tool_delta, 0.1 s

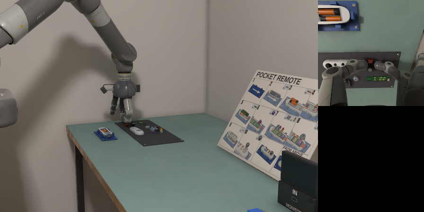R -145 375 1636, -1 100 1, -31 -1 95, 17, tips 0 -21 158, 30 124 157, 0 19 160, -30 125 157. Camera 404, 0 19 98, 100 1 0

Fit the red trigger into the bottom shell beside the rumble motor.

R500500505500500500501t500500500i500500500m500500500r500499500
